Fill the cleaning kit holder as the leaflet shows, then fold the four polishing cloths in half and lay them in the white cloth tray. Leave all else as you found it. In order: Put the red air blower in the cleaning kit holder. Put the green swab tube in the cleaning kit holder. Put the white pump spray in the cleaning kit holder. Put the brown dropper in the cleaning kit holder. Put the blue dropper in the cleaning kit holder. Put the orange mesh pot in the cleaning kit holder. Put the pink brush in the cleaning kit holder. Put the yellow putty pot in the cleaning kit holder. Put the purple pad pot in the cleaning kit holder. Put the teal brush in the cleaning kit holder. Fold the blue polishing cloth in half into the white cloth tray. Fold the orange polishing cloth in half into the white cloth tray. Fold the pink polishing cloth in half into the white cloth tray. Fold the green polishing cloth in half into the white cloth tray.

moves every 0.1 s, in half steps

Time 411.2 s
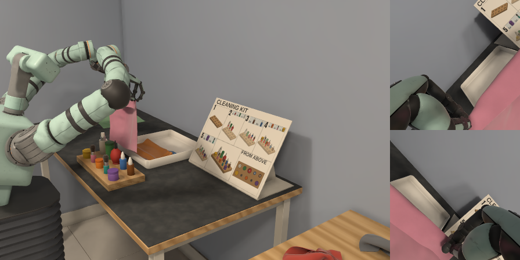C518 R439589620500600500581500559000t509542600i517533602m504552603e439564535 L410589659500600500419500442000t515472604i517465603m506463605e331564686

hold
hold
hold
hold
hold
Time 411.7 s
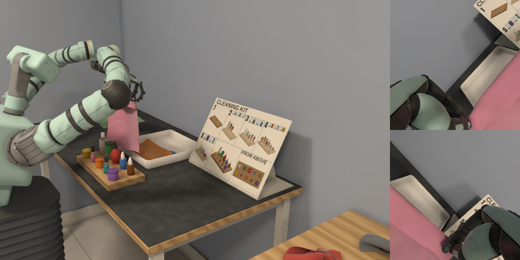C518 R439589619500600500581500559000t509542600i517533602m504552603e439564535 L410589659500600500419500442000t515472604i517465603m506463605e331564686

hold
hold
hold
hold
hold
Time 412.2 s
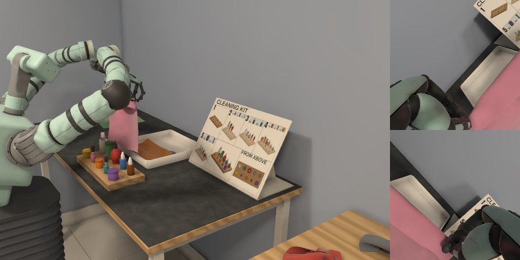C518 R440589619500600500581500559000t509542600i517533602m504552603e439564535 L411589659500600500419500442000t515472604i517465603m506463605e331564686

hold
hold
hold
hold
hold
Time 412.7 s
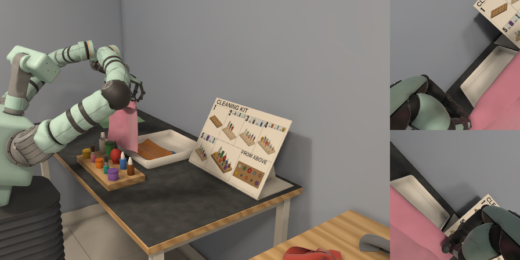C518 R440589619500600500581500559000t509542600i517533602m504552603e439564535 L411589659500600500419500442000t515472604i517465603m506463605e331564686

hold
hold
hold
hold
hold
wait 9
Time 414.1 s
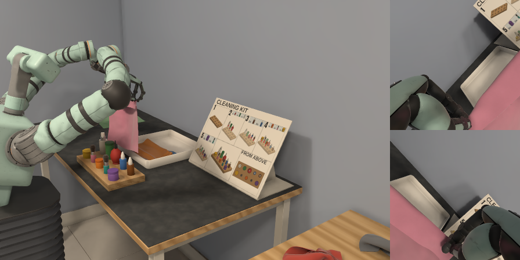C518 R440589619500600500581500559000t509542600i517533602m504552603e439564535 L411589659500600500419500442000t515472604i517465603m506463605e331564686

hold
hold
hold
hold
hold
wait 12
